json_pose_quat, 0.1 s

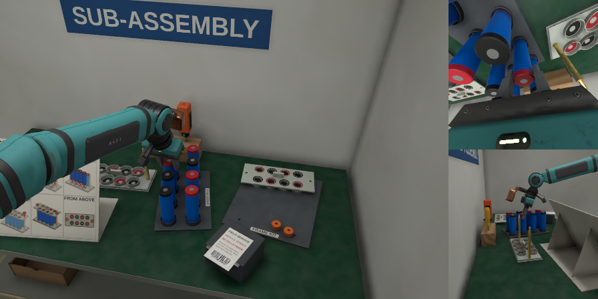R 697 -55 918, 33 2 -94, -3 100 1, 37. Camera -72 -461 1587, 78 23 -58, 30 -95 2
{"arm": {"position": [0.697, -0.055, 0.918], "rotation": [0.167, -0.012, 0.986, 0.006], "gripper": 0.037}}

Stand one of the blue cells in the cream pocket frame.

{"arm": {"position": [0.697, -0.054, 0.932], "rotation": [0.166, -0.012, 0.986, 0.005], "gripper": 0.027}}
